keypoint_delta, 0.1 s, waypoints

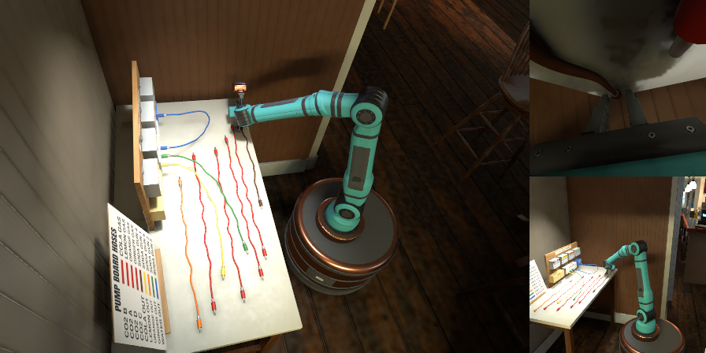R 5 1211 1293, -18 57 80, -98 0 -22, 26. Camera 1229, 10 81 58, 99 -12 0

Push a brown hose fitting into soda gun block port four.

R500502500501500500501500500
